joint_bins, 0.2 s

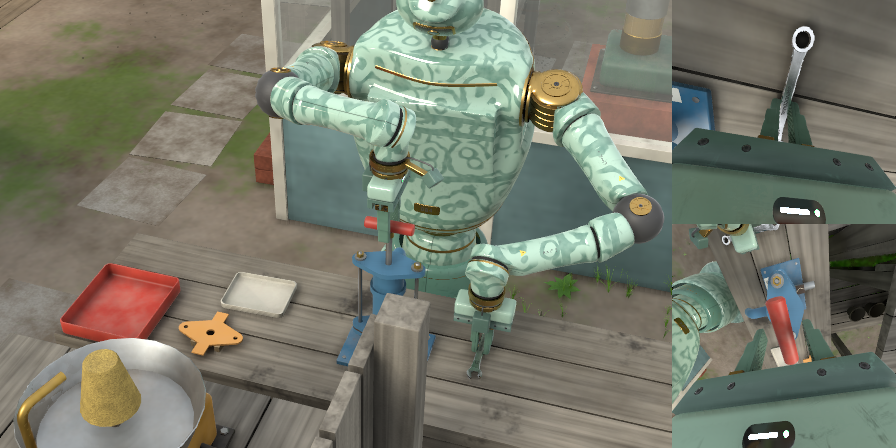R joints 121 4 -88 71 -115 121 -63, 531 19 315, -1 1 -100, 100 0 -1, 50. L joints 81 45 -91 107 99 -95 -85, 469 197 12, -1 0 -100, -2 100 0, 13. Torso joints 222. Base. Camera 1803 385 1316, -75 -28 -60, -33 94 -2

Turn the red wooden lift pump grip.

128 128 128 128 128 128 128 38 128 128 128 128 128 128 128 78 128 128 128 128
